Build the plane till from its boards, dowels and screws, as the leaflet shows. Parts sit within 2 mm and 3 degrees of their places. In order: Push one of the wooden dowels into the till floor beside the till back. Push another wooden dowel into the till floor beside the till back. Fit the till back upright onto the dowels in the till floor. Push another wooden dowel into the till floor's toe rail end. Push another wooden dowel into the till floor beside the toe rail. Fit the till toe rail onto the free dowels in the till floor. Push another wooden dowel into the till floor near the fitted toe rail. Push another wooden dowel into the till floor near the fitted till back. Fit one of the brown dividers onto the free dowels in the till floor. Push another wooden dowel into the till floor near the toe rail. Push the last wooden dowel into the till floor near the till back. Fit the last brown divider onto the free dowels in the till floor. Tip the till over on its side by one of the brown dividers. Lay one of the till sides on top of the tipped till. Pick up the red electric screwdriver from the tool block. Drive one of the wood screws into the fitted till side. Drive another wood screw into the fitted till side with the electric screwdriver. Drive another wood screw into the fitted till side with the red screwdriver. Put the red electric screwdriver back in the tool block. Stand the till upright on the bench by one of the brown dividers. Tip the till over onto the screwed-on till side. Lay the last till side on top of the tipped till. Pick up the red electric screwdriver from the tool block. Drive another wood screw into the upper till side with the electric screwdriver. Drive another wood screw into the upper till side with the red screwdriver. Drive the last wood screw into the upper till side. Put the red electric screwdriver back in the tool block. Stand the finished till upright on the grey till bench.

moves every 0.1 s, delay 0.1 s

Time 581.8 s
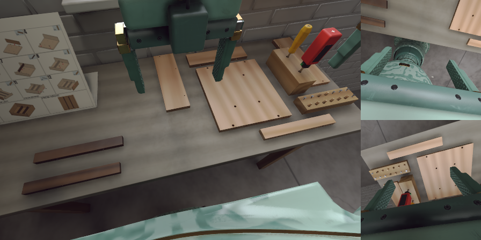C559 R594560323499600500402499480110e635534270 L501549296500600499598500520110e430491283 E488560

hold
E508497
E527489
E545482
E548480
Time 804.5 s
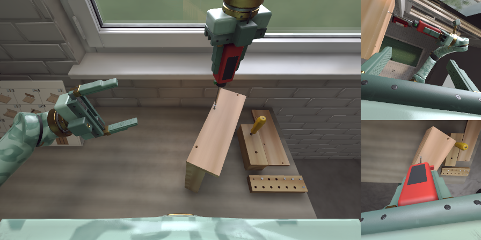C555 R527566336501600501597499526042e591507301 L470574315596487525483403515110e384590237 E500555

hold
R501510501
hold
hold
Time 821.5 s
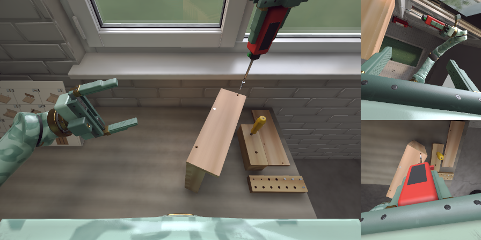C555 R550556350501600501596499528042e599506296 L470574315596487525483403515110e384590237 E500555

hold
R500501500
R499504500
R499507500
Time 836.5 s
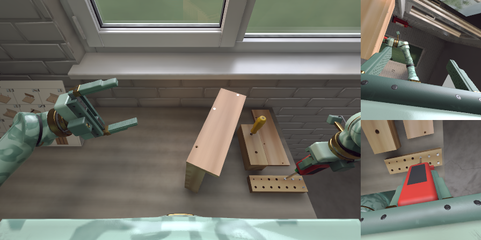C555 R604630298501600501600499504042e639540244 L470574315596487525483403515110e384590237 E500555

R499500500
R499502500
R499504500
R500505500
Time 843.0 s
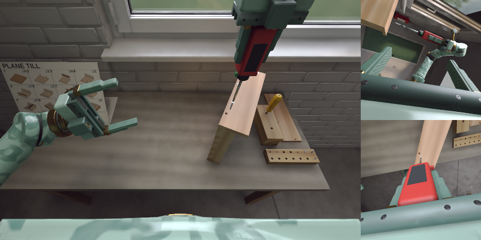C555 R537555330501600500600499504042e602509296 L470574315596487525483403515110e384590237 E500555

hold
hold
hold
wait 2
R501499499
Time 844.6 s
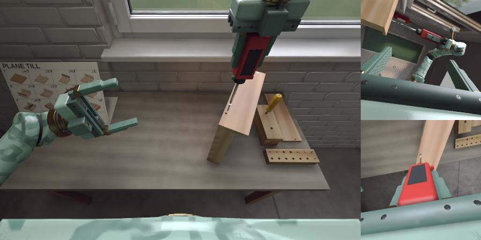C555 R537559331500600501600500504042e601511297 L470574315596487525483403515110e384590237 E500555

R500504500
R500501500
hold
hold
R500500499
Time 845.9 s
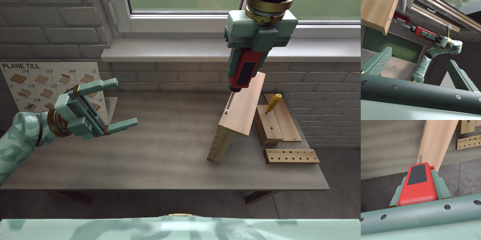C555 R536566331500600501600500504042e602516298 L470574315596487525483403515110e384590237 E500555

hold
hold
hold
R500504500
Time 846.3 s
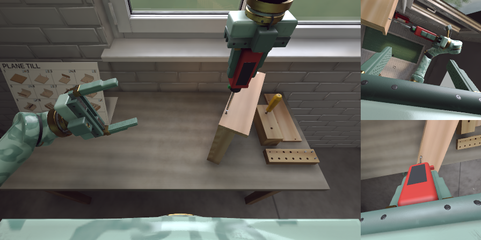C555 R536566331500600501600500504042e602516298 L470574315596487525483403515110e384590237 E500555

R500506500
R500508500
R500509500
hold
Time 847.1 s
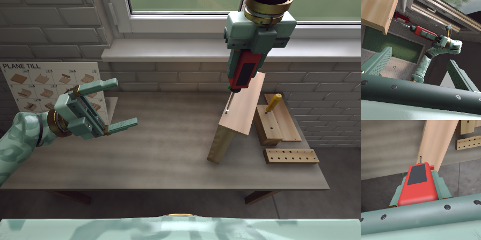C555 R536566331501600502600499504042e602516299 L470574315596487525483403515110e384590238 E500555

hold
R500509500
R500509500
R500509500
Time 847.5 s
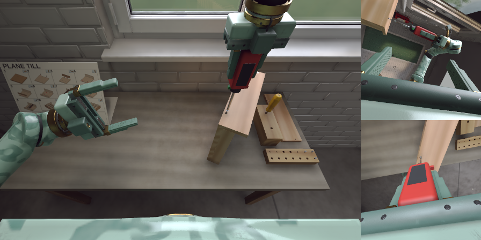C555 R536567331501600501600499504042e602516299 L470574315596487525483403515110e384590238 E500555

R500509500499500501500
R500509500
R500509500
R500509500
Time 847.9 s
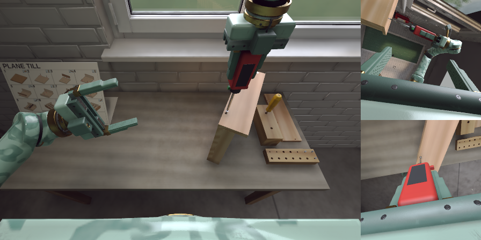C555 R536567331501600501600499505042e602517299 L470573315596487525483403515110e384590237 E500555

R500509500
R500509500
R500510500
hold
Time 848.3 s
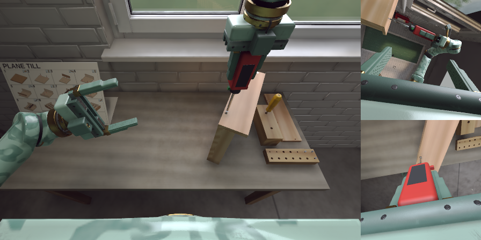C555 R536567331501600501600499505042e602517299 L470573315596487525483403515110e384590238 E500555

hold
hold
R500509500
R500510500
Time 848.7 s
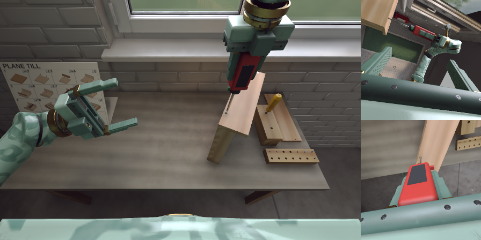C555 R536568331501600501600499505042e602517299 L470573315596487525483403515110e384590237 E500555

hold
hold
hold
R500510500
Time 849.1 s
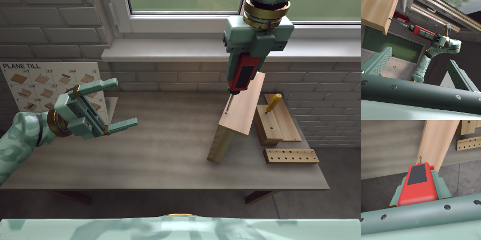C555 R536568331501600501600499505042e602517299 L470573315596487525483403515110e384590238 E500555

hold
hold
R500510500
hold
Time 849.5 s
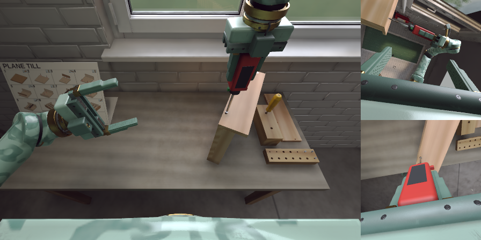C555 R536568331501600501600499505042e602518299 L470573315596487525483403515110e384590238 E500555

hold
R500510500
hold
hold
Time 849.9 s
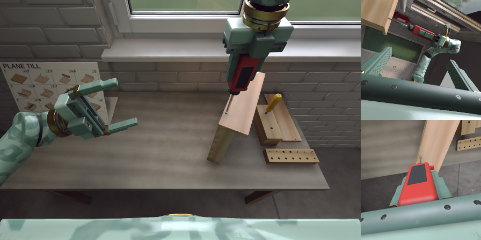C555 R536569331501600501600499506042e602518299 L470573315596487525483403515110e384590238 E500555

R500510500
hold
hold
R500510500
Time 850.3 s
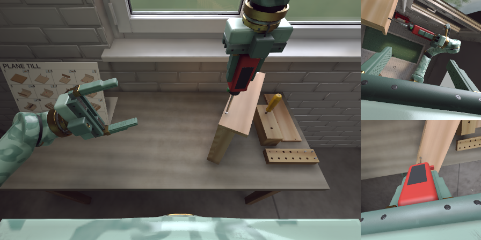C555 R536569331501600501600499506042e602518299 L470573315596487525483403515110e384590238 E500555

hold
hold
R500510500
hold
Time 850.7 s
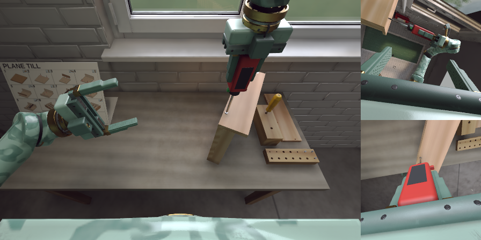C555 R536569331501600501600499506042e602518299 L470573315596487525483403515110e384590238 E500555

hold
R500510500
hold
hold
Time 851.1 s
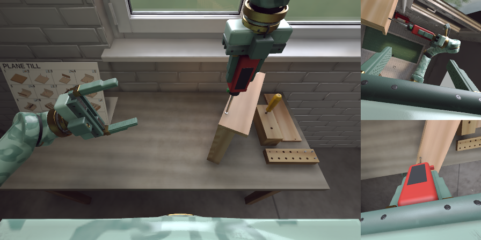C555 R536569331501600501600499506042e602518299 L470573315596487525483403515110e384590238 E500555

R500510500
hold
hold
R500510500
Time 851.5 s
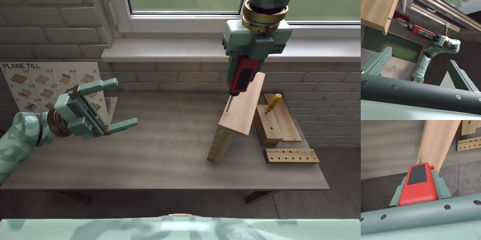C555 R536569331501600501600499506042e602518299 L470573315596487525483403515110e384590238 E500555

hold
hold
R500510500
hold
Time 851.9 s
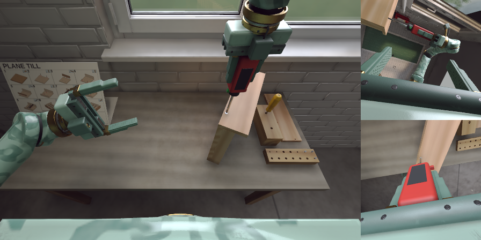C555 R536570331501600501600499506042e602518299 L470573315596487525483403515110e384590238 E500555

hold
R500510500
hold
hold
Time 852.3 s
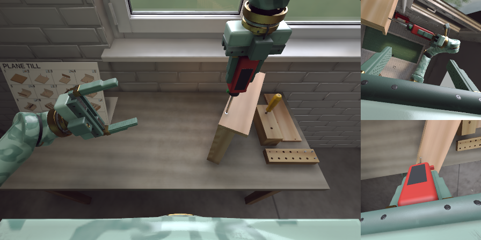C555 R536570331501600501600499506042e602518299 L470573315596487525483403515110e384590238 E500555

R500510500
hold
hold
R500510500
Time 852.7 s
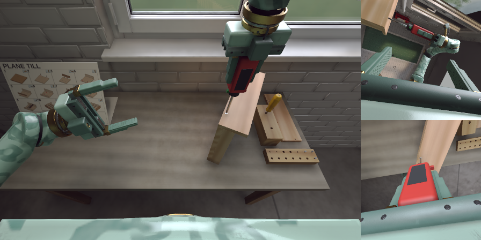C555 R536570331501600502600499506042e602519299 L470573315596487525483403515110e384590238 E500555

hold
hold
hold
hold
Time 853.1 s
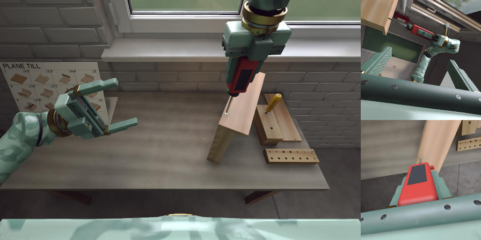C555 R536570331501600502600499506042e602519299 L470573315596487525483403515110e384590238 E500555

R500510500
hold
hold
R500510500
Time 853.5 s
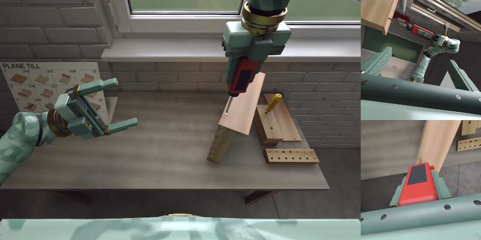C555 R536570331501600502600499506042e602519299 L470573315596487525483403515110e384590238 E500555

hold
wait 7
R500507500499502501500
R500502500499501500500
R500493499500500500500
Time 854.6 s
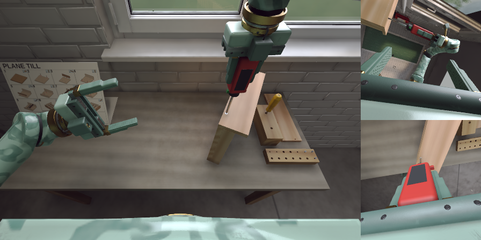C555 R536570331501600501600499506042e602518299 L470573315596487525483403515110e384590237 E500555

R500481499
R502465499
R506454501
R516454504
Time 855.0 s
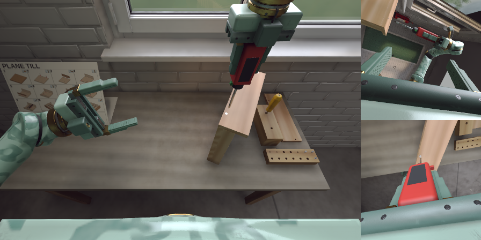C555 R537560331501600501600499506042e602514298 L470573315596487525483403515110e384590237 E500555

R528463508500501500500
R542484513
R550506515500501500500
R553523516500502500500
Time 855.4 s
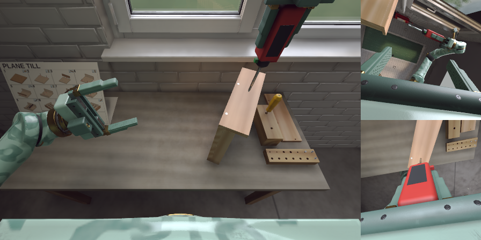C555 R550549335500600501600500505042e607508292 L470573315596487525483403515110e384590237 E500555

R553533516
R551538515
R549538514500501500500
R549540514
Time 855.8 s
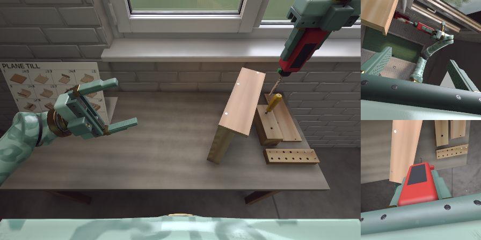C555 R572563342500600501600500503042e617520287 L470573315596487525483403515110e384590237 E500555

R547542514500501500500
R545546514
R540548512501501500500e507523493
R532554510e504523496
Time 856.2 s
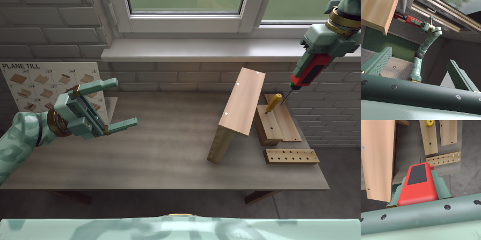C555 R592582348500600500600500502042e623532282 L470573315596487525483403515110e384590237 E500555

R525558507501501499500e501523499
R517560505
R510554504501501500500
R505543501
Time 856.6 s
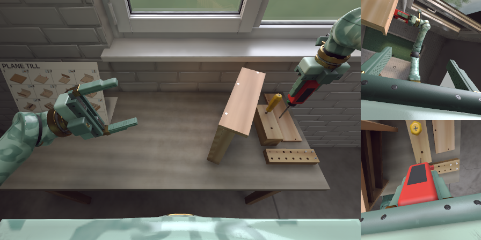C555 R602609351500600500600500500042e623544281 L470573314596487525483403515110e384590237 E500555

R501529500
R499514500
R499504500500500500500
hold
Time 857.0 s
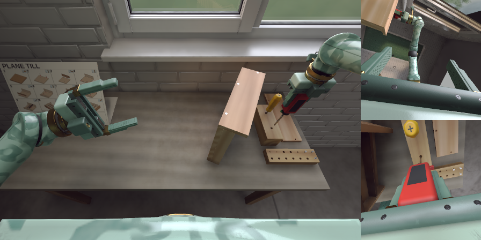C555 R603618351500600501600500500042e623548282 L470573314596487525483403515110e384590237 E500555

hold
hold
hold
R499498500
hold
R499498500
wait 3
R500502499
R500505499
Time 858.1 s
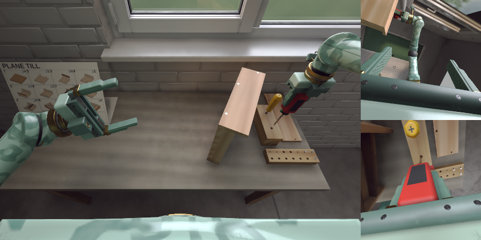C555 R602617351500600500600500500042e622548282 L470573315596487525483403515110e384590237 E500555

R501509499
R501512499
R500514499
R500513499
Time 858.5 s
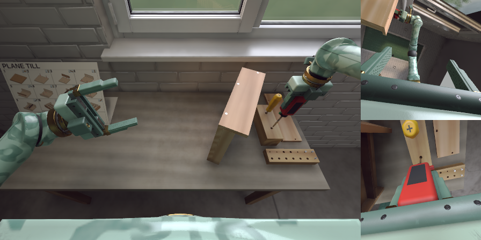C555 R603622351500600500600500500042e622550282 L470573315596487525483403515110e384590237 E500555

R500515500
R500518500
R500521499
R500521499
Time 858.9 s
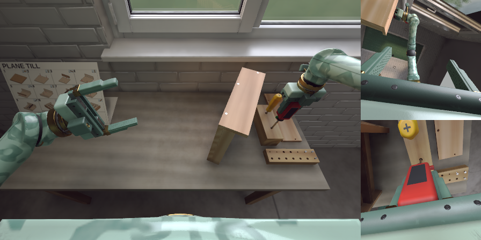C555 R603629351500600500600500500042e620553283 L470573315596487525483403515110e384590237 E500555

R500518499
R500514499
R499508499
R500504500
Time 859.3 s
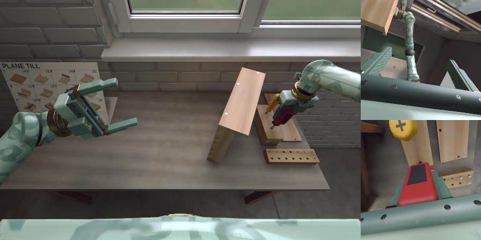C555 R603637351500600500600500500042e618557284 L470573314596487525483403515110e384590237 E500555

R500501500
hold
hold
R500499499500500500528
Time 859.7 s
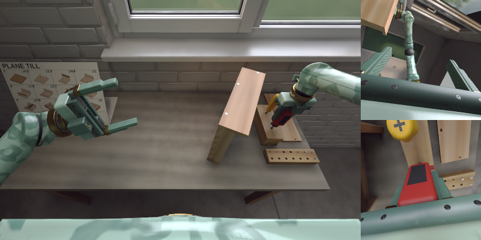C555 R603639351500600500600500500042e618558284 L470573315596487525483403515110e384590237 E500555

hold
hold
hold
hold
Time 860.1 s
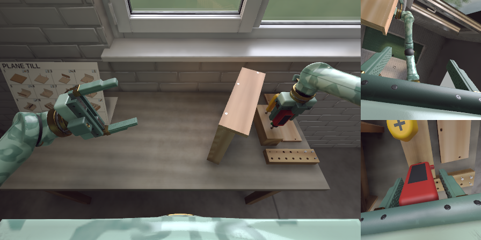C555 R603639351500600500600500500070e618558284 L470573315596487525483403515110e384590237 E500555

R500499500
R500496500
R500487499
R500476499
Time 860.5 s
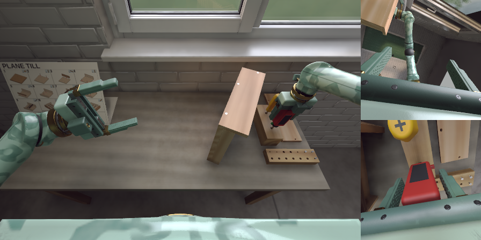C555 R603637351500600500600500500070e619557284 L470573315596487525483403515110e384590237 E500555

R500463500e509480496
R500455499e510476495
R502452495
R505453488
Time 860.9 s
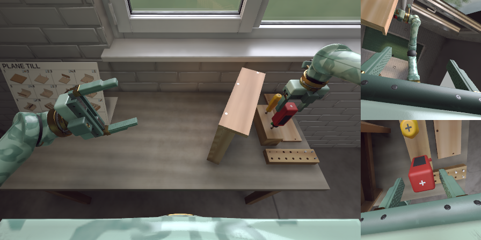C555 R603622351500600501600500500070e622551282 L470574315596487525483403515110e384590237 E500555

R509459475
R512468463500501500500
R511486452501501501500
R505505450502502503468
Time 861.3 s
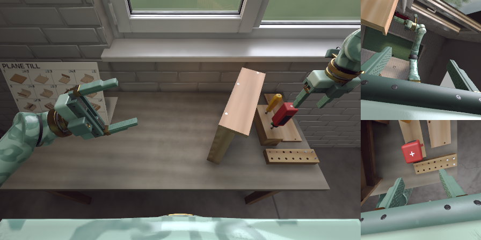C555 R607606339500600502600500499070e630543272 L470574315596487525483403515110e384590237 E500555

R493523460506505507500
R481533476510508511500
R472533492513511515500
R467529503516513518500
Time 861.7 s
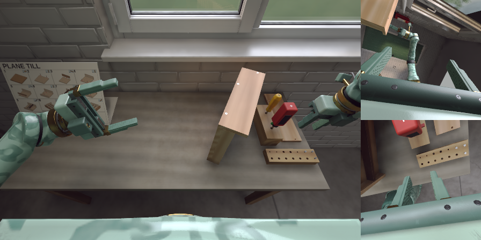C555 R603616326490599513599512492038e637543255 L470574315596487525483403515110e384590237 E500555

R466524508517514520500
R466520509517514522500
R467516509517513523500
R469513509516512523500
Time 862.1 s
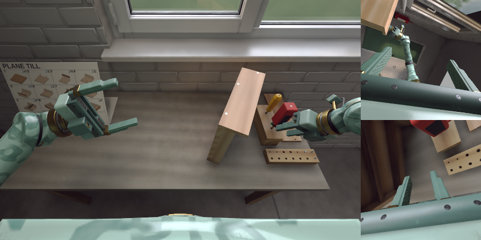C555 R587627329465583543586547479038e638546250 L470574315596487525483403515110e384590237 E500555

R474508507513510521500
R479505507511508519500
R480504507510507518500
R479502508510506519500e494528495
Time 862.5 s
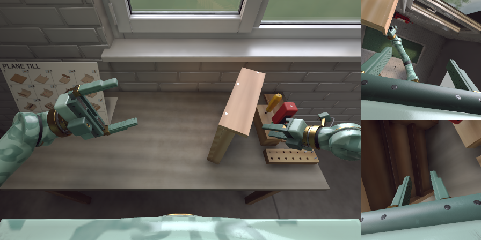C555 R578630332451565559568570479038e637550250 L470574315596487525483403515110e384590237 E500555

R478501508510505520500e492535492
R479501511510506522500e489537495
R478500514511506525500
R479500519512505526500
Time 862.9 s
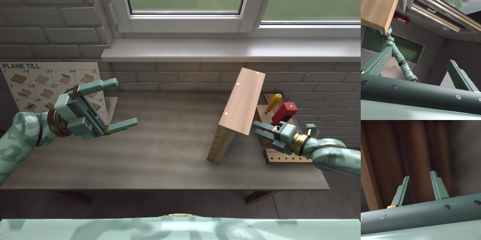C555 R569630336440539570541590485038e634563248 L470574315596487525483403515110e384590237 E500555

R479500522511504526500
R483499521509503523500
R487499516507502518500
R492499511505501511500
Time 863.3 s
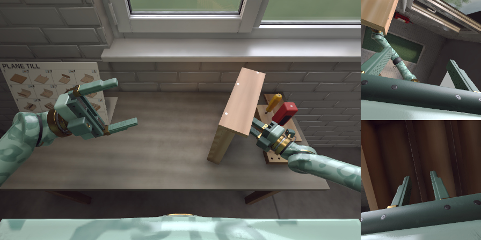C555 R561631344436506577506600498038e625578253 L470574315596487525483403515110e384590237 E500555

hold
hold
R501500499500500500500
hold
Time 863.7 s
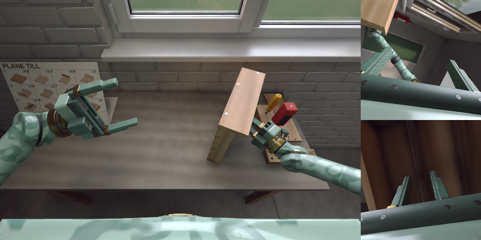C555 R559630346436499577500600501038e621582256 L470574315596487525483403515110e384590237 E500555

R500499500
hold
R499499501
R497500503
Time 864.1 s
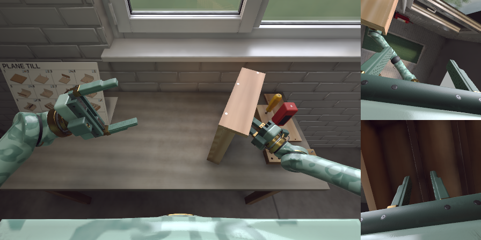C555 R559630346436499577500600501038e621582256 L470574315596487525483403515110e384590237 E500555

R494500507
R490500512
R488499515
R488499514
